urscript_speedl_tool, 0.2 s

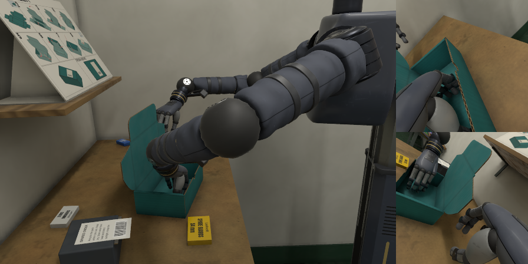R -128 363 1088, -15 96 -25, -50 -29 -82, 32, tips 15 23 125, 24 70 125, 6 70 125, -10 41 66, -21 39 59. L -72 471 803, -1 100 1, -18 1 -98, 71, tips 16 -2 124, 21 -87 125, 4 -89 125, -12 -90 122, -28 -92 108. Base. Camera 487, -1 31 95, 100 4 0

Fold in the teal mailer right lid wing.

speedl(in_tool([-0.062, 0.092, 0.028, -0.02, -0.01, 0.01]), a=5) # right
rq_move(172) # right
set_thumb([0.000, 0.000, 0.000]) # right
set_index([0.000, 0.000, 0.000]) # right
set_middle([0.000, 0.000, 0.000]) # right
set_ring([0.000, 0.000, 0.000]) # right
set_little([0.000, 0.000, 0.000]) # right
speedl(in_tool([0.000, 0.000, 0.000, 0.00, 0.00, 0.00]), a=5) # left
rq_move(71) # left
set_thumb([0.000, 0.000, 0.000]) # left
set_index([0.000, 0.000, 0.000]) # left
set_middle([0.000, 0.000, 0.000]) # left
set_ring([0.000, 0.000, 0.000]) # left
set_little([0.000, 0.000, 0.000]) # left
set_base([0.000, 0.000, 0.00])
